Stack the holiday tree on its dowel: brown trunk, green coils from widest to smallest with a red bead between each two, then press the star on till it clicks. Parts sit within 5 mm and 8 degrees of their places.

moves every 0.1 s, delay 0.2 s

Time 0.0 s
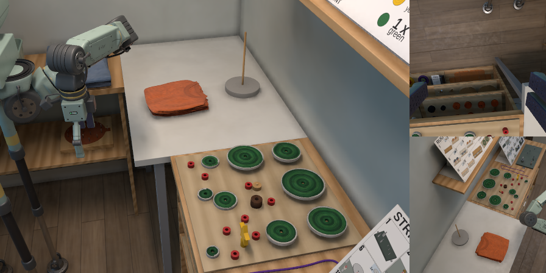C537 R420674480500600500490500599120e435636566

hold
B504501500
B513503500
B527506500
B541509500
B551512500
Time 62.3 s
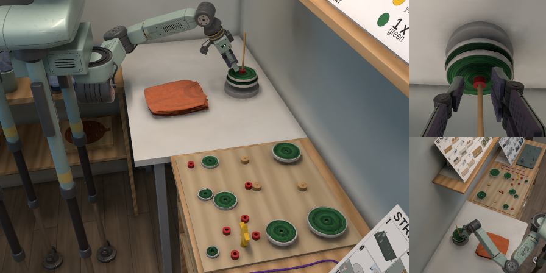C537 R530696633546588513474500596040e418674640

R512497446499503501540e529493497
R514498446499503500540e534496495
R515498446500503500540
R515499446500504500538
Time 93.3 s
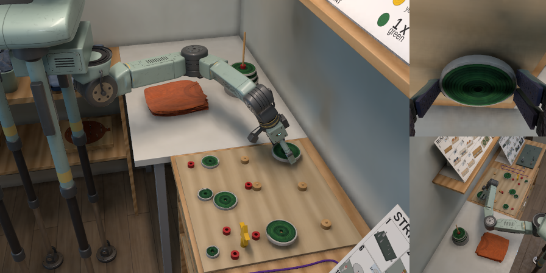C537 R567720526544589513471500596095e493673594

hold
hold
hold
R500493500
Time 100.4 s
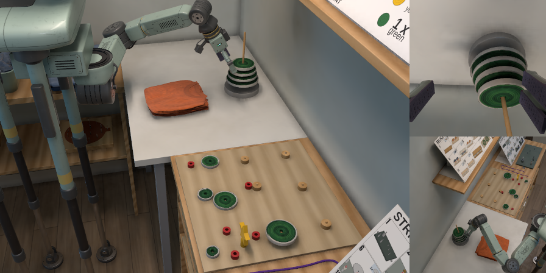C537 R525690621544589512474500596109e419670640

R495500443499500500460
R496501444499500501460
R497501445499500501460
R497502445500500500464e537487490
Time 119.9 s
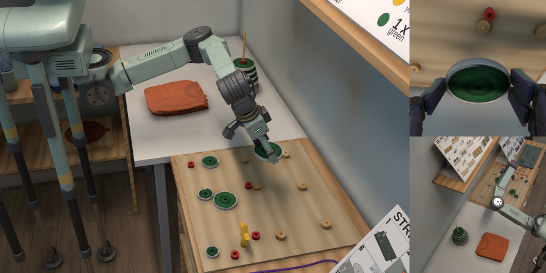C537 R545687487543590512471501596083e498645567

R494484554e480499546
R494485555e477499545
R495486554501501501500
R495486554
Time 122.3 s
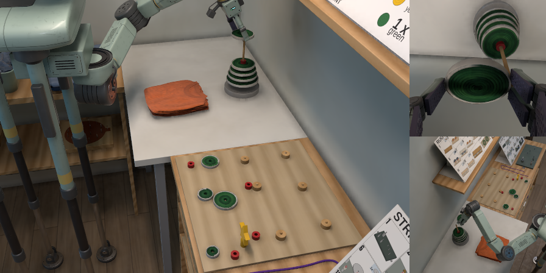C537 R536658625542590511474500596083e434648634

R506502520
R506503512
R504502506
hold
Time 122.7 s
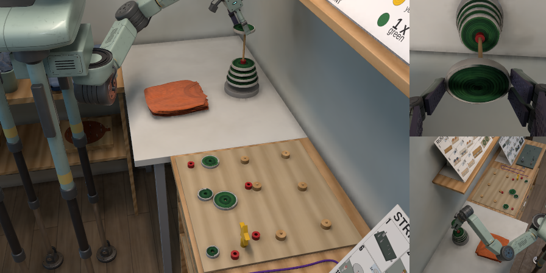C537 R538659636542590511474500596083e434649634

hold
hold
R500502499
R500504499
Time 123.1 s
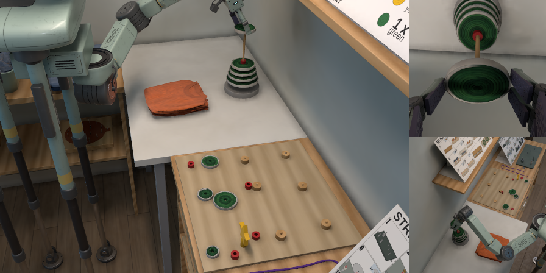C537 R539659637542590512473500596083e435649634

R500506500
R500509500
R500512500
R500516500
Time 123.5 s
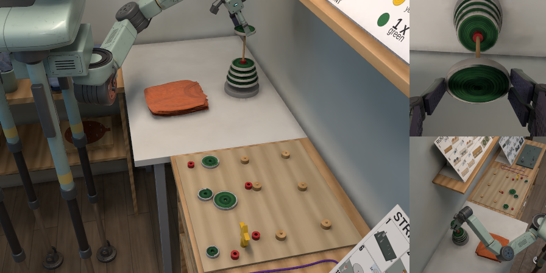C537 R539661637542590512473500596083e435650634

R500522500
R500528500
R500535500
R500540500
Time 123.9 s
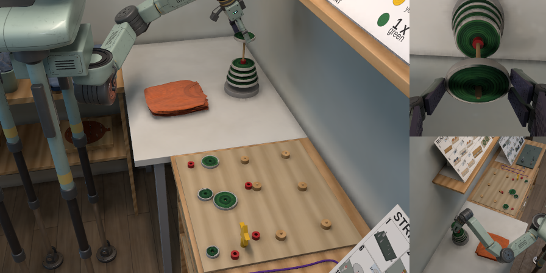C537 R539669637542590512473500596083e433654636

R500539500
R500531500
R499522500
R499516500e498513501
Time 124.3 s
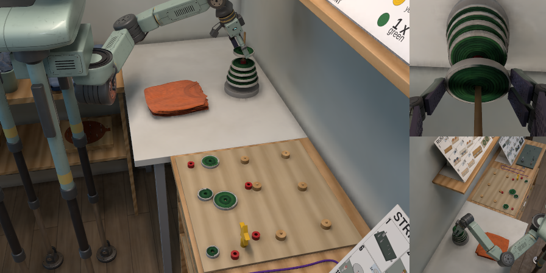C537 R539684637542590512473500596083e430662638

R500510500
R500505500500500500513
R500500500
hold
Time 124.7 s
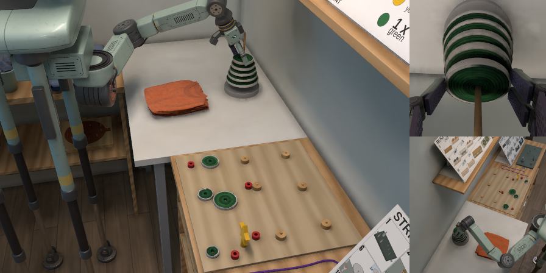C537 R539690637542590512473500596083e429668638

hold
hold
hold
R494497498
R487494497
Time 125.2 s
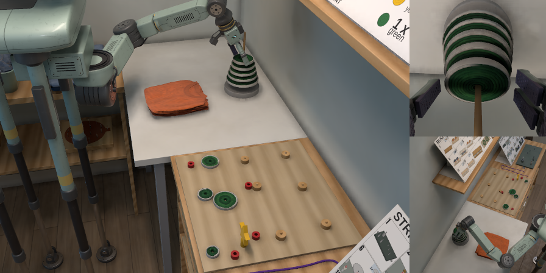C537 R539690637542590512473500596096e429668638

R479489495
R475487491
R475490483
R476494473500499500500
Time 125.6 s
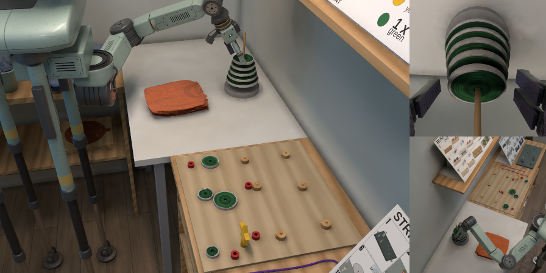C537 R535689636542590512473500596096e425667639

R478498462500497500500
R479502455499495501460
R481505451499494501460
R482506449499492501460
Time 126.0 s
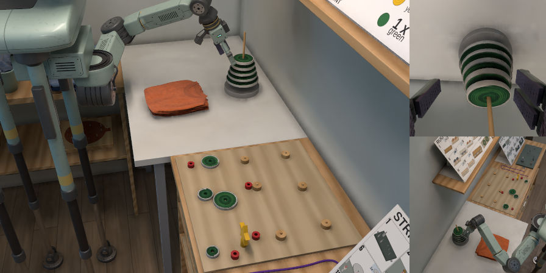C537 R524685628543590513472499596096e417665639

R483506448499491501460e511492499
R484507449499491501460e516489498
R485508449499491501464e521485496
R484509447499490501500
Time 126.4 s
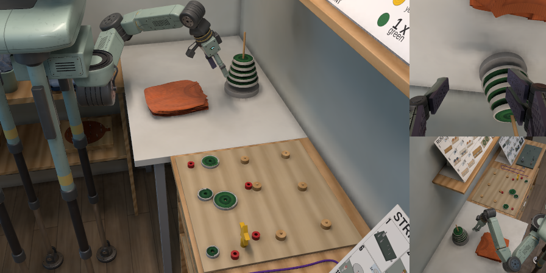C537 R515687605540590517461500592072e418662639

R485510447499490501500
R486510449499490501500
R486510449499490501500
R485510448499489501500
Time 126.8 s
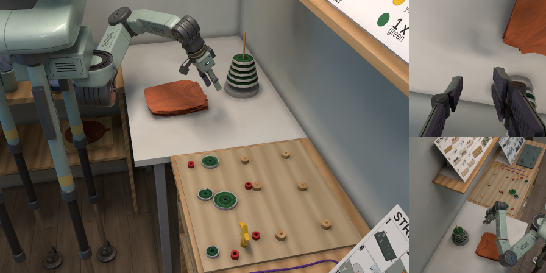C537 R509691583537590522448500585037e428654636

R486511449499490501500
R486512449499490501500
R487512449499490501500
R487513449499491501500
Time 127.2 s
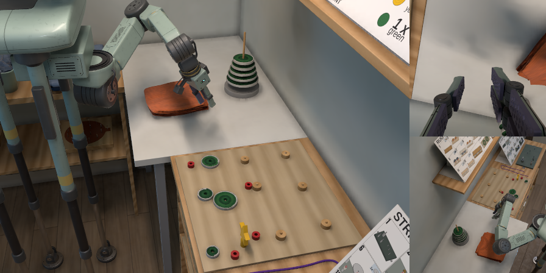C537 R503695562533591527436500577036e447643628

R487515448499492501500e550485455
R487516449499492501500e553500455
R488517451499493500500e552511454
R488518451499495500500e545508450
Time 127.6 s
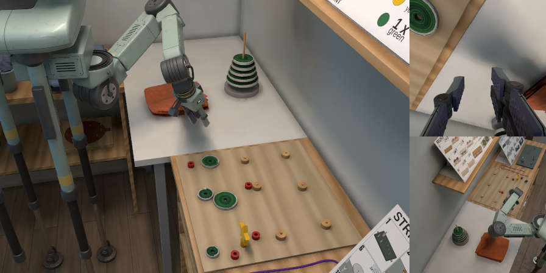C537 R497701540528591531426499567036e468634610

R489518458499497500500e532503454
R491516467
R494513478
R497510485
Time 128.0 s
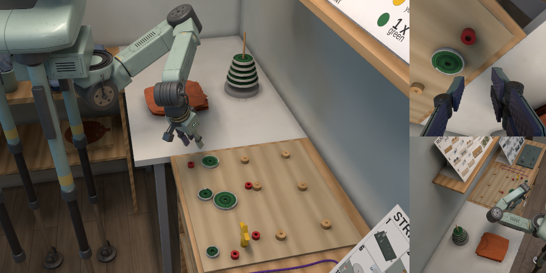C537 R492708521525591533421500561036e486637589

R499506492
hold
hold
hold
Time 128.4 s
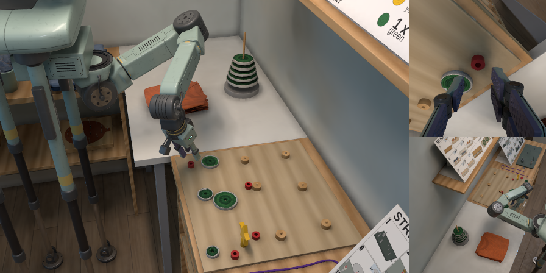C537 R490712514525591533421500561036e491638581

R499507500
R499514500
R500516500
R500513500
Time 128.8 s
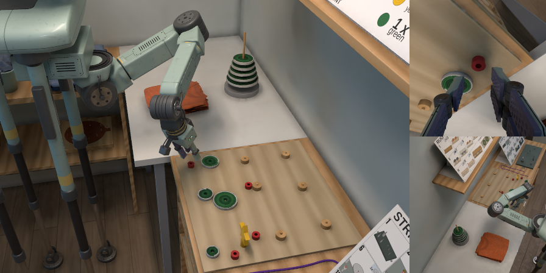C537 R490713514525591532421500561036e491638581

R500509500
R500506500
hold
hold
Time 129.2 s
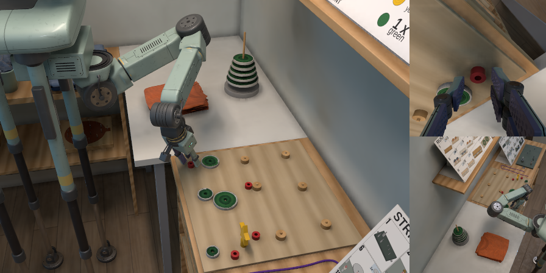C537 R490719514525591532421500561036e492641580

R500500500500500500477
hold
hold
hold
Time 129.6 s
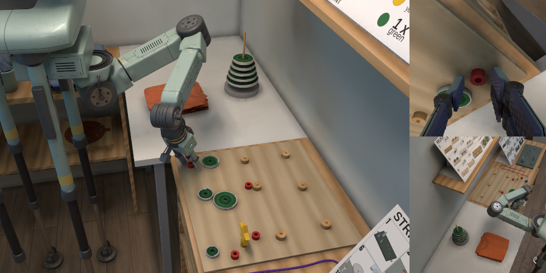C537 R490720514525591532421500561035e493641580

hold
hold
hold
hold
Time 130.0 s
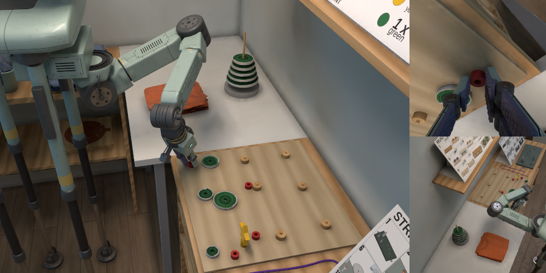C537 R490720514525591532421500561020e493641580

R500500500500500500490
hold
hold
hold
hold
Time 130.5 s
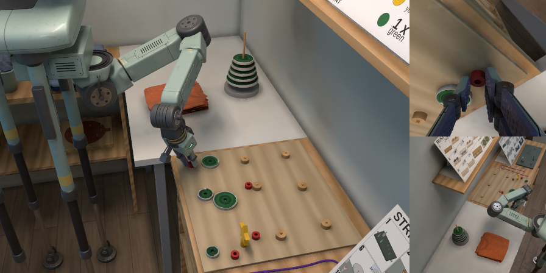C537 R490720514525591532421500561020e493641580

R500494500
R500486501
R502478507
R505474516
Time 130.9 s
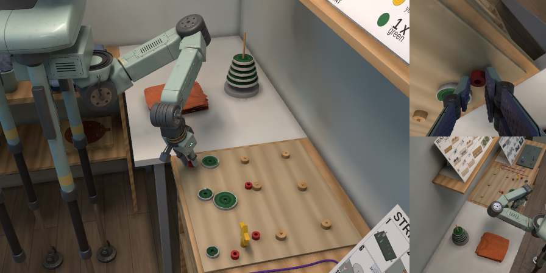C537 R490719514525591532421500561020e492641580

R510470529500502500500
R515468539500504500500
R517468546501505500500
R517470548501506500500
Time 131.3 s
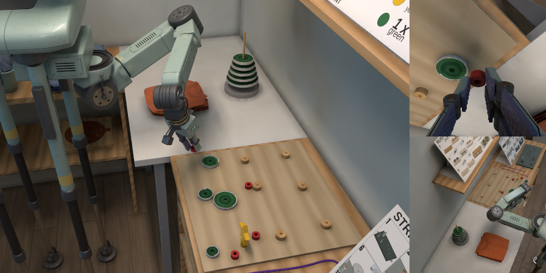C537 R492708520526591531422501562020e486637589

R518472548501508500500e461512548
R518474548501509500500
R519475549501509500500
R519475550501510500500e449502533
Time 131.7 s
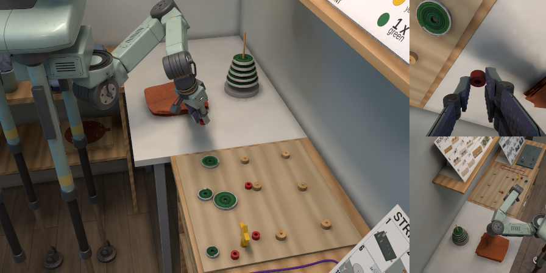C537 R500694542528592528429500570020e470639611

R519476550501510500500e450500527
R518476549501510499500
R519477549500510499500e461510519
R519478550500510500500e461501513
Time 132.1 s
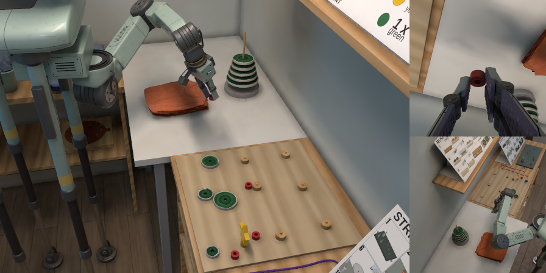C537 R508684563532592524440500580020e450642626

R519477551501510500500e467503511
R519479549501510499500
R520480550501510499500
R520480550501509500500
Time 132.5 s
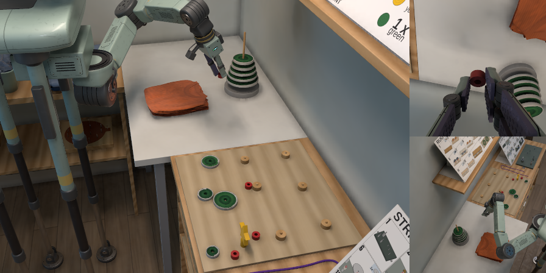C537 R516674584535592519452500588020e435645632

R520480550500508500500
R520481550500507499500
R521482550501505499500
R521482550501504499500
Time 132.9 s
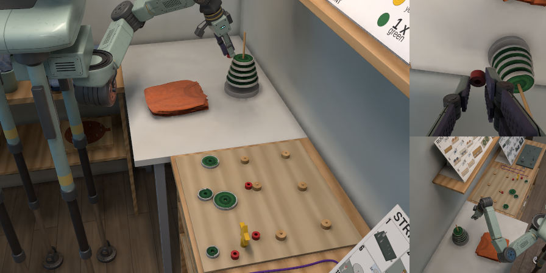C537 R525666605537592514464501593020e430649635

R521484546
R520486544
R517490536
R515493529
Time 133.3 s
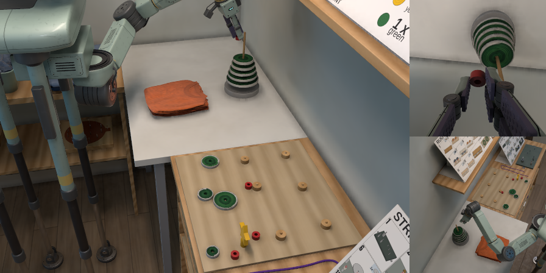C537 R533659625538592512469501595020e433649634

R511497520501500500500
R508499513
hold
hold
